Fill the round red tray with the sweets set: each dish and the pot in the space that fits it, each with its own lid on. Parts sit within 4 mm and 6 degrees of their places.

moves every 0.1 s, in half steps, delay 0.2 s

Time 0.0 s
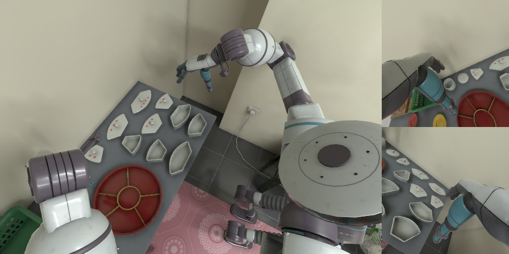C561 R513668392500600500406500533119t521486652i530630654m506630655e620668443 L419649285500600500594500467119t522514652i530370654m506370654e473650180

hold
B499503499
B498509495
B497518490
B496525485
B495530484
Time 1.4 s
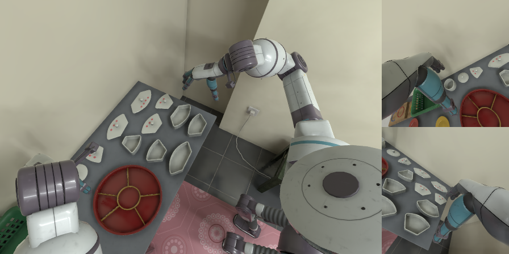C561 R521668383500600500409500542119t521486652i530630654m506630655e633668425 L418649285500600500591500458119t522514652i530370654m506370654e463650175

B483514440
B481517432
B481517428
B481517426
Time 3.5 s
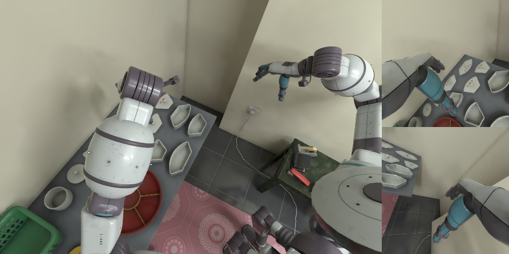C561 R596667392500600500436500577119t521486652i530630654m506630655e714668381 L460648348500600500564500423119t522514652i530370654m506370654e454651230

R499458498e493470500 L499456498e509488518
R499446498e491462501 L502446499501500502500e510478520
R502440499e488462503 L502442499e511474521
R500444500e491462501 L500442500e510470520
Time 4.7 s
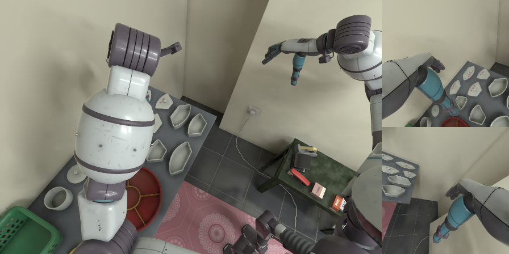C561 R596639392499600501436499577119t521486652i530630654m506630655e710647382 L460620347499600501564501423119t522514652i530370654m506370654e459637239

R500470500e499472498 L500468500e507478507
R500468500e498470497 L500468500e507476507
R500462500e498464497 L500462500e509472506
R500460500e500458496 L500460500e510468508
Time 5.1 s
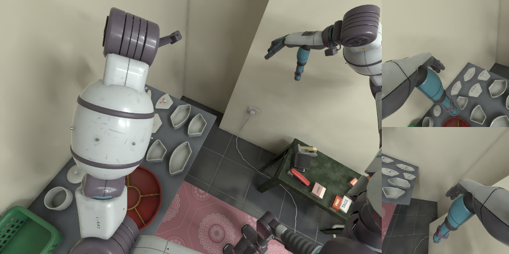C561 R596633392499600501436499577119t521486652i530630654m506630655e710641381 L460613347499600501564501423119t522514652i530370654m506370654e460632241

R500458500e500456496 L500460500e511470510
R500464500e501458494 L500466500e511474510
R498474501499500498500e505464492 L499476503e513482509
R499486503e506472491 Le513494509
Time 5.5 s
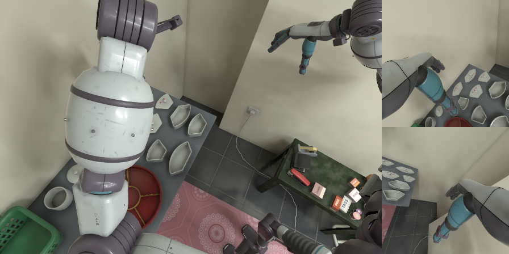C561 R596624392499600501436499577119t521486652i530630654m506630655e710633380 L461605347499600501564501423119t522514652i530370654m506370654e462626242

R499498503e504488495 L499500503499500498500
L498506501
hold
hold
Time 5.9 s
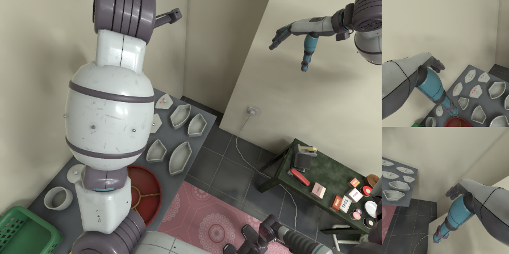C561 R596624392500600500436500577119t521486652i530630654m506630655e711630379 L460605348500600500564500423119t522514652i530370654m506370654e464627243

hold
hold
Li501500500
Li502500500m501500500
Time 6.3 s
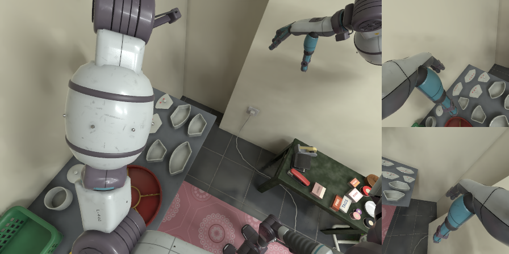C561 R596623392500600500436500577119t521486652i530630654m506630655e711629379 L460604348500600500564500423119t522514652i530370654m506370654e464626243

Li503500500m502500500
Lm503500500
hold
Li501500500
L500500500
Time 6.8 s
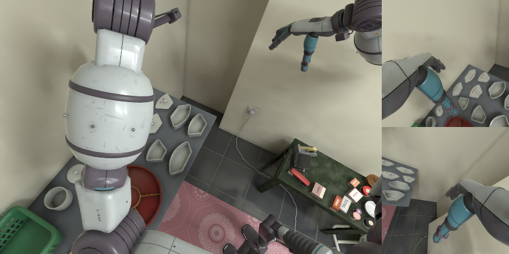C561 R596623392500600500436500577119t521486652i530630654m506630655e711629379 L460604348500600500564500423119t522514652i533371654m509370654e464626244

hold
L501502502t500498501i500505501m500502500
L503504505t500495501i500509501m500506500
L508512509498498501500t500491501i500511500m500509500e498488497
L517528515498496501500t500489501i500510500m500511500e493480481
L523546521500494500500t500488501i500509500m500511500e492482479
L531568526502492499500i500505500m500511500e497514488
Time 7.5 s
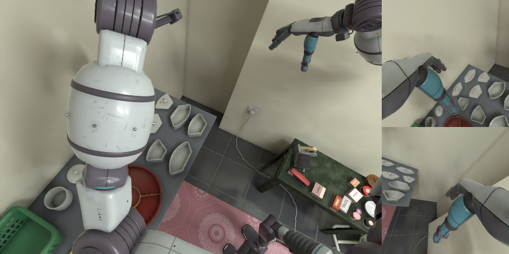C561 R596623392500600500436500577119t521486652i530630654m506630655e711629379 L461606349500600499565500424109t522508653i533382655m509377654e463624242

L533582529502490499500i500504500m500505500e504538502
L535590532500490500500t500499498m500504500e508548509
L534594531500492500500t500501499m500501500e510548512
L536592530500492500500t500498499e511546514
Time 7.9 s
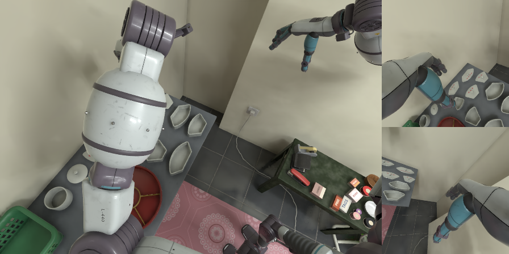C561 R596623392500600500436500577119t521486652i530630654m506630655e711629379 L468620355500600500569500428089t522497654i533389655m509388654e464629242

L536594530500492500500t500498500i500502500m500502500
L536592530500492500500t499500500i501500500m500501500
L536594530500490500500t499499500
L536592530500490500500i500499500m500499500
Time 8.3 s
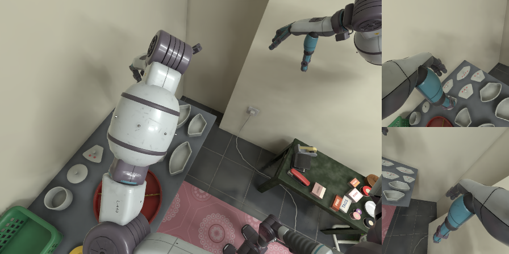C561 R596623392500600500436500577119t521486652i530630654m506630655e711629379 L475640361500600500574500432085t522496653i533390655m509390654e466640245

L536594530500492500500e518544517
L536594530500492500500e520542516
L536594530501492502500e522544519
L536594530500492500500e526546522
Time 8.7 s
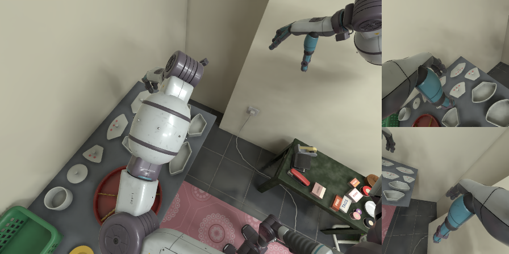C561 R596623392500600500436500577119t521486652i530630654m506630655e711629379 L482660367500600499578500437085t521495653i534389655m509389654e470649249

L534594528500490500500e528546522
L534592531500490500500e530544524
L536594530501492502500e531544523
L536594530501492502500e532544524
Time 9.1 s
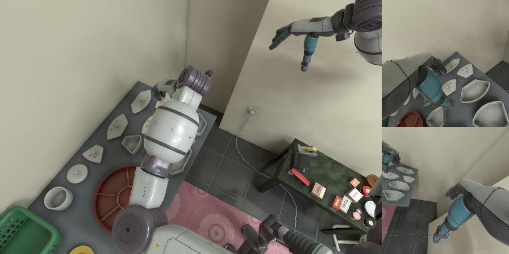C561 R596623392500600500436500577119t521486652i530630654m506630655e711629379 L489679374500600499582500443085t521495653i533389655m509389654e476659254

L536586530501492502500e534540523
L531578526500492500500e531536523
L527560523502494499500
L517542515
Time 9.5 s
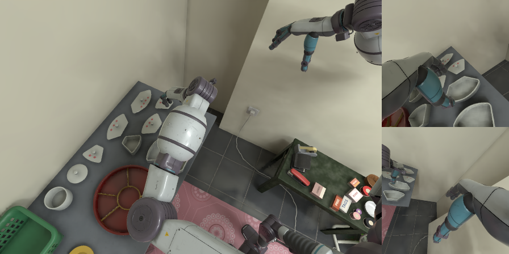C561 R596623392500600500436500577119t521486652i530630654m506630655e711629379 L497698380500600499585500448085t521495653i533389655m509389654e483667259

L510524508501498502500
L504510502
hold
L500500500
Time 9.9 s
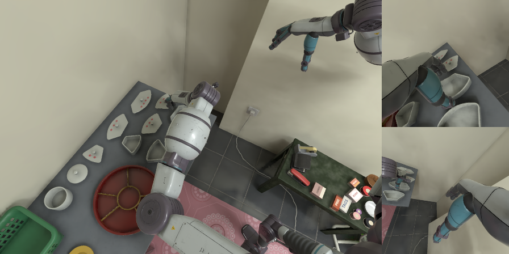C561 R596623392500600500436500577119t521486652i530630654m506630655e711629379 L500706383500600499587500450085t521495653i533389655m509389654e486670261

hold
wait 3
L496502500
L493508500501498497500
L493516500
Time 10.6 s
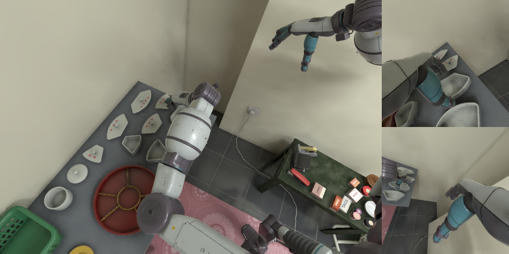C561 R596623392500600500436500577119t521486652i530630654m506630655e711629379 L500706383499600500587500450085t521495653i533389655m509389654e486670261

L496524500
L498526501
L498526501t500498500i500502500m500502500
L500520500t500495500i500505500m500505500
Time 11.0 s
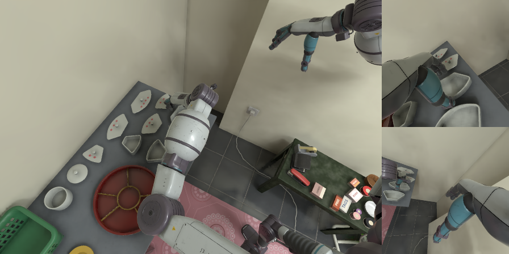C561 R596623392500600500436500577119t521486652i530630654m506630655e711629379 L498710383501600500587499451085t521495653i533389655m509389654e487672260

L500516500t500491500i500509500m500509500
Lt500489500i500510500m500510500
Lt501500500i500505500m500506500
Lt500495500i500501500m500501500
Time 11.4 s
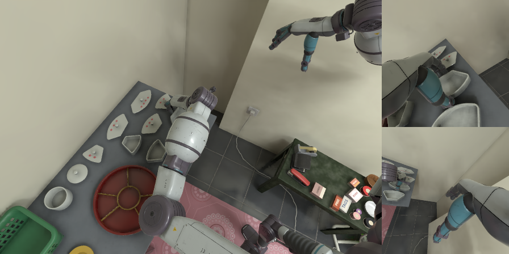C561 R596623392500600500436500577119t521486652i530630654m506630655e711629379 L498714383501600500587499451074t521490653i533395655m509395654e487674260

Lt501487500i500503500m500503499
Lt501481499i499506500m500505499
Lt501483499
Lt501482499i499509500m500509499
hold
L499498498
L494488487500504500500e484490486
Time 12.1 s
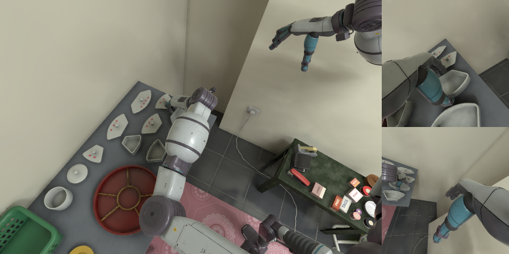C561 R596623392500600500436500577119t521486652i530630654m506630655e711629379 L498714383501600500587499451072t522488653i533396655m509396655e487674260

L487474473501508502500e472484471
L474452448501514502500e456478443
L467438422500520500500e444474417
L454444399500526500500e437472386
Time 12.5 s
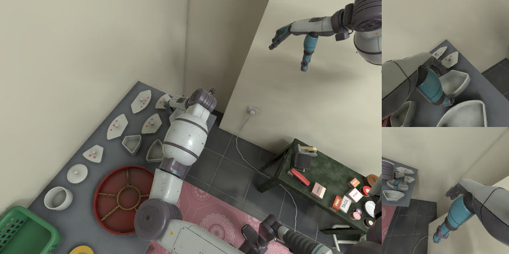C561 R596623392500600500436500577119t521486652i530630654m506630655e711629379 L496709378500600500584501446072t522488653i533396655m509396655e482671254

L450462385499530498500e438474366
L448480381499532498500e446474352
L448492381499532498500e457472347
L447498380499530498500e466466343
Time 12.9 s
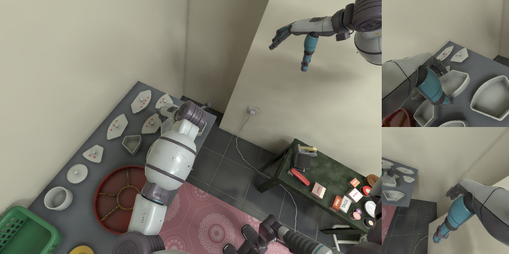C561 R596623392500600500436500577119t521486652i530630654m506630655e711629379 L486701355499600501571501430072t522488653i533396655m509396655e470666227

L447500380499530498500e474458344
L447498380501532497500e484450344
L445498381501532497500e493442348
L447498380499532498500e502434351
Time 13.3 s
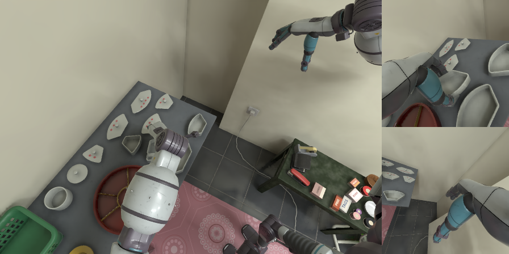C561 R596623392500600500436500577119t521486652i530630654m506630655e711629379 L476701330499600501554501416072t522488653i533396655m509396655e465658195

L448498381499530498500e510430360
L446498382501530497500e518422365
L447500380501532497500
L447498380499532498500
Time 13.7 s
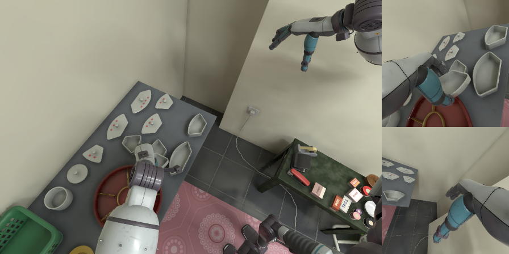C561 R596623392500600500436500577119t521486652i530630654m506630655e711629379 L466701306499600500533501406072t522488653i533396655m509396655e467643166

L447498380499530498500
L445498381501530497500
L446498382501530497500
L450498392499528498500
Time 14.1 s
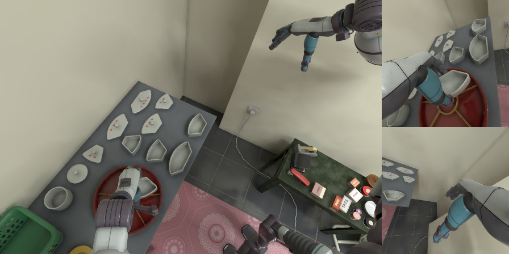C561 R596623392500600500436500577119t521486652i530630654m506630655e711629379 L455701281499600501511501401072t522488653i533396655m509396655e474627144

L455500408499524498500
L468502435499518498500
L480502458499510498500
L490502480
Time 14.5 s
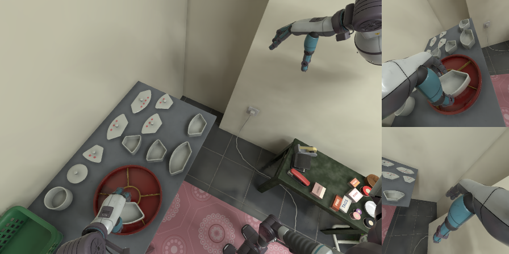C561 R596623392500600500436500577119t521486652i530630654m506630655e711629379 L447701262500600501493501400072t522488653i533396655m509396655e480617134

L496500493t500483498i500509499
hold
hold
hold
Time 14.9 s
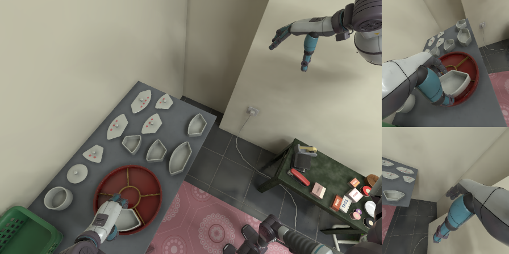C561 R596623392500600500436500577119t521486652i530630654m506630655e711629379 L446701260500600500492501400072t521489653i534397655m509396655e480616133

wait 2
L502504499498500501500
L502512499
L502522499
L500530500
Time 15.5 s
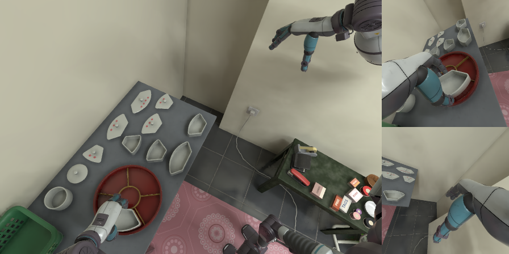C561 R596623392500600500436500577119t521486652i530630654m506630655e711629379 L446702259500600500492500400072t521489653i534397655m509396655e480617134

L500534500501500502500
L500532500
L500524500
L502518499
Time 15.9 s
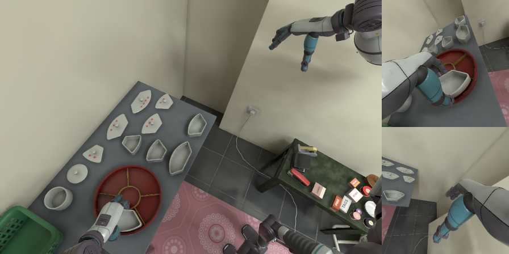C561 R596623392500600500436500577119t521486652i530630654m506630655e711629379 L446708259500600500492500400072t521489653i534397655m509396655e480618135

L502510499
L500504500
hold
hold
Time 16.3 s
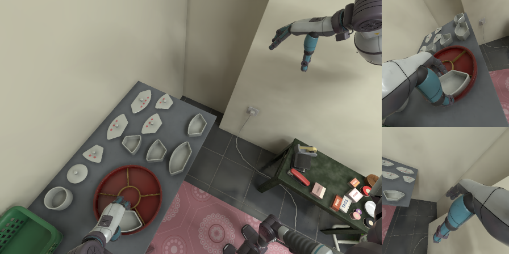C561 R596623392500600500436500577119t521486652i530630654m506630655e711629379 L446712259499600500492500400072t521489653i534397655m509396655e479619135

L500500500
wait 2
Lt501491500i500504500m500504499
Lt500501500i500501500m500501500
Li500499500m500499500
hold
Lt500501500i500499500m500499500
Li500499500m500499500
Lt500505500i500495500m500495500
Lt500505500i500494500m500494500
L500498500t500504500m500496500
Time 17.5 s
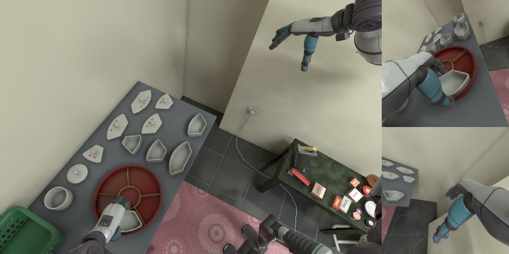C561 R596623392500600500436500577119t521486652i530630654m506630655e711629379 L446712259499600500492500400077t521491653i534394655m509394655e479619135

L502490503500498500500t500501500i500498500
L506478506500496500500
L517466520499490498500
L531458537499480498500
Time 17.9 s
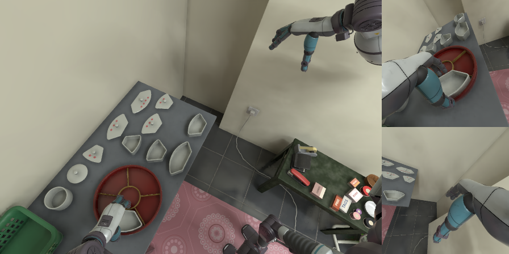C561 R596623392500600500436500577119t521486652i530630654m506630655e711629379 L446711260499600500493500400086t521495653i534389655m509389655e479619135

L546468556499472498500
L558486568500464500500
L563496576500460500500
L565498579500458500500
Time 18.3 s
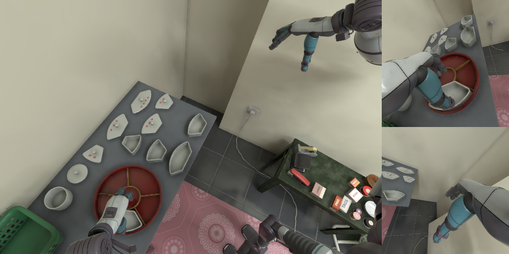C561 R596623392500600500436500577119t521486652i530630654m506630655e711629379 L453704268501600499509499400086t521495653i534389655m509389655e478621137

L566500581501458502500e471558562
L572500587501454502500e466572581
L576498594501450502500e465590605
L580500596498450501500e468604628
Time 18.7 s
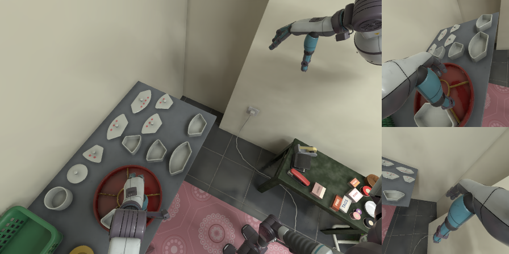C561 R596623392500600500436500577119t521486652i530630654m506630655e711629379 L467704285501600500538499408086t521495653i534389655m509389655e472633149

L578500595499450503500e475606647
L578502592498452501500e486606661
L578502592498452501500e494590672
L572504587497454502500e498558672
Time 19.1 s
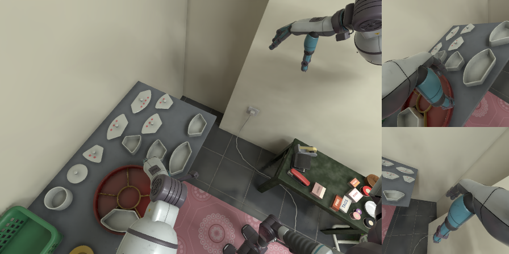C561 R596623392500600500436500577119t521486652i530630654m506630655e711629379 L482703304501600501569500428086t521495653i534389655m509389655e467655178

L567510578497460502500e508546661
L551514558497470502500e515540621
L535520537497480502500e516534577
L515514516
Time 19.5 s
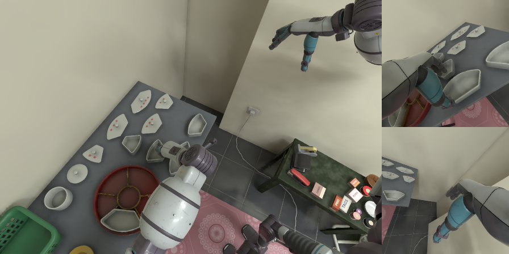C561 R596623392500600500436500577119t521486652i530630654m506630655e711629379 L496704322501600501588500452086t521495653i534389655m509389655e468666208

hold
L500502500500500500500
L500500500
hold
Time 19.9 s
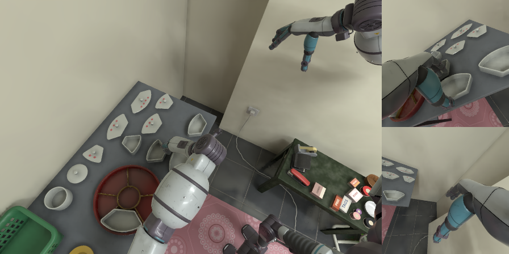C561 R596623392500600500436500577119t521486652i530630654m506630655e711629379 L499707325500600500591500458086t521495653i534389655m509389655e469668213

hold
hold
hold
L499512498
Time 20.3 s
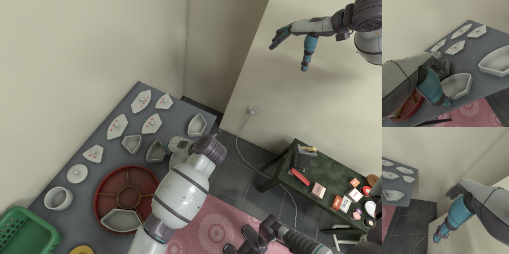C561 R596623392500600500436500577119t521486652i530630654m506630655e711629379 L499707325500600500591500458086t521495653i534389655m509389655e469668213

L498524501
L498530501
L500528500t500496500i500502500m500502500
L502524499t500493500i500505500m500505500
L502518499t500490500i500509500m500508500
